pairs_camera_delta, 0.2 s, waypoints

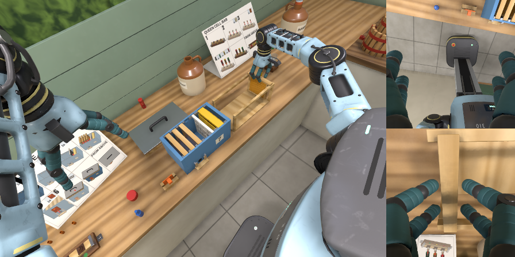R 341 -268 963, 15 57 81, -76 59 -27, 27, tips 19 -22 131, 19 21 131, -19 21 131, -19 -22 131. L -199 46 368, 15 57 81, 64 -68 36, 112, tips 19 66 131, 19 -66 131, -19 -66 131, -19 66 131. Base. Camera 1673, -15 -57 -81

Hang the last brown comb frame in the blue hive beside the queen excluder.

R: position x=+1 y=+3 z=+4 rotation rx=+0.1 ry=+0.0 rz=+0.0 index index_x=+0 index_y=+0 index_z=+0 middle middle_x=+0 middle_y=+0 middle_z=+0 ring ring_x=+0 ring_y=+1 ring_z=+0 | L: position x=+0 y=+0 z=+0 | base forward=+0 left=+0 turn_left=+0.0
